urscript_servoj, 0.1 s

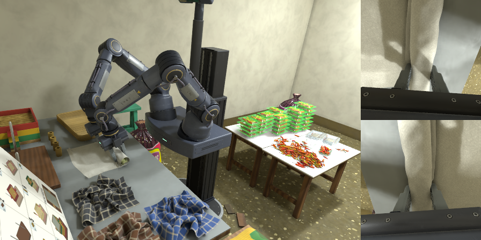R joints -11 54 15 86 -27 66 -51, 457 -42 802, -27 -1 -96, 96 4 -27, 35. L joints -2 48 14 93 -28 64 -55, 452 108 803, -26 -1 -96, -96 -3 26, 35. Torso joints 446. Base. Camera 836 997 1390, -57 -72 -39, -80 59 7
servoj([-0.1887, 0.9492, 0.2538, 1.4951, -0.4716, 1.1606, -0.8920]) # right
rq_move(174) # right
servoj([-0.0298, 0.8346, 0.2467, 1.6157, -0.4905, 1.1093, -0.9551]) # left
rq_move(174) # left
set_torso([0.446])
set_base([0.000, 0.000, 0.0000])

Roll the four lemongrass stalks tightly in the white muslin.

servoj([-0.1741, 0.9996, 0.2677, 1.4145, -0.4188, 1.2894, -0.9285]) # right
rq_move(182) # right
servoj([-0.0162, 0.8863, 0.2582, 1.5354, -0.4378, 1.2450, -0.9969]) # left
rq_move(183) # left
